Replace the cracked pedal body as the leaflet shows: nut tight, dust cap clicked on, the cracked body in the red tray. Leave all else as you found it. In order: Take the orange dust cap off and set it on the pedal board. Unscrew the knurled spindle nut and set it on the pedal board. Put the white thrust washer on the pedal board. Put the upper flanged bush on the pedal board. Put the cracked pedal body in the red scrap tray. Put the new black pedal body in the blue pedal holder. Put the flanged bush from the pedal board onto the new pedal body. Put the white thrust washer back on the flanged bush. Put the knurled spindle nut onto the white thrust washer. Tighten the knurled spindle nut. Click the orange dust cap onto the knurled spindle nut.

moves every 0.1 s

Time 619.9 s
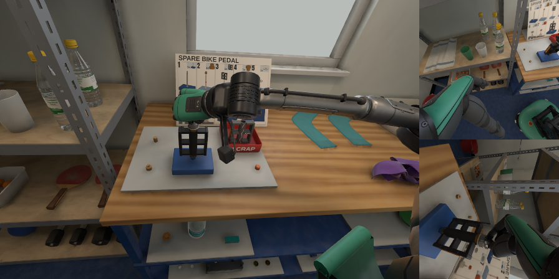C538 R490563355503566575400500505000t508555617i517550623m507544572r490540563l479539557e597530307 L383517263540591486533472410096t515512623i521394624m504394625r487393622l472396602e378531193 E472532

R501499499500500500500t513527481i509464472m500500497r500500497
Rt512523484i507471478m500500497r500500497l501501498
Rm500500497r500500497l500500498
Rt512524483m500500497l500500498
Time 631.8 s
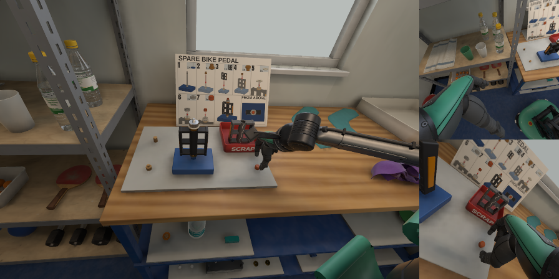C538 R546596351500600503496497600026t515518624i515576625m507543574r490540566l479539560e618536277 L383517263539591486533472410096t515512623i521394624m504394625r487393622l472396602e378531193 E472532

R500500500500500500500
hold
R500499500500499500500
hold
hold
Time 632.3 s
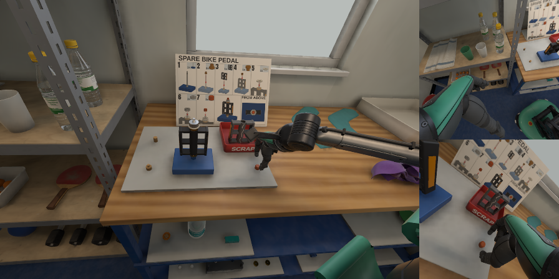C538 R546596351499600503495497600026t515518624i515576625m507543574r490540566l479539560e618536277 L383517263540591486533472410096t515512623i521394624m504394625r487393622l472396602e378531193 E472532

R502506501t500501500i500499500
R504512502501499500500t500504500i500495500
R504516502
R503516501500499499500t500504500i500496500
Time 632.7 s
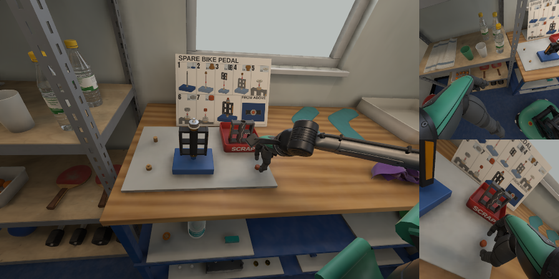C538 R547600352500600503495497600021t515521624i515572625m507543574r490540566l479539560e618536277 L383517263540591486533472410096t515512623i521394624m504394625r487393622l472396602e378531193 E472532

R501512500t500504500i500496500
R500507500i500496500
Rt500504500i500496500
Rt500504500i500496500
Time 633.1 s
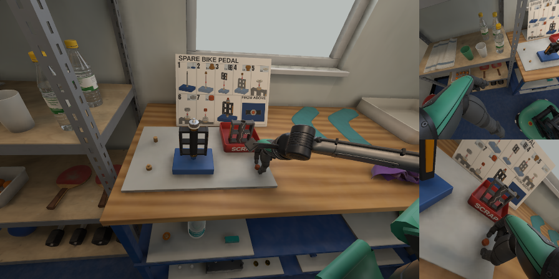C538 R548603352500600503494497600015t515525624i515567625m507543574r490540566l479539560e618536278 L383517263540591486533472410096t515512623i521394624m504394625r487393622l472396602e378531193 E472532

Rt500504500i500496500
Rt500505500i500496500
Rt500505500i500495500
Rt500506500i500495500
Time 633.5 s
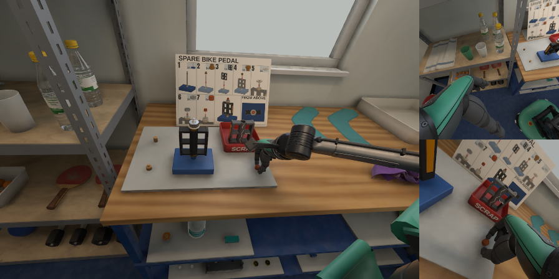C538 R548603352500600503494497600011t515526625i516561625m507543574r490540566l479539560e618536278 L383517263540591486533472410096t515512623i521394624m504394625r487393622l472396602e378531193 E472532

Rt500507499i500495500
Rt500508499i500495500
Rt501509499i501495500
Rt501505499i501497499
